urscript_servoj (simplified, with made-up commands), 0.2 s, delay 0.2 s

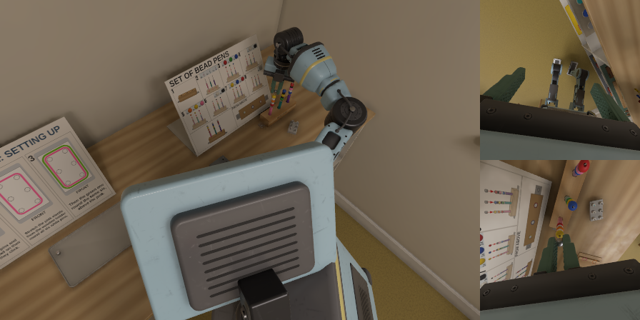R joints 107 131 -70 77 -80 99 -128, 61 -777 953, 1 0 -100, -97 23 -1, 11. L joints 151 38 -78 124 125 -100 92, 339 135 1044, 0 0 -100, 0 -100 0, 110. Torso joints 309. Base. Camera 217 66 1741, -4 -55 -83, -100 -5 8
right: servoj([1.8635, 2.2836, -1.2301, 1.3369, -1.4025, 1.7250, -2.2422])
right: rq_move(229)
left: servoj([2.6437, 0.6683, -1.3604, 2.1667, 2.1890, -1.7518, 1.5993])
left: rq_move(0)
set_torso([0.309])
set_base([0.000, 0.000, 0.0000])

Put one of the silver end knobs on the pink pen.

right: servoj([1.8717, 2.2833, -1.2502, 1.3412, -1.4042, 1.7104, -2.2413])
right: rq_move(255)
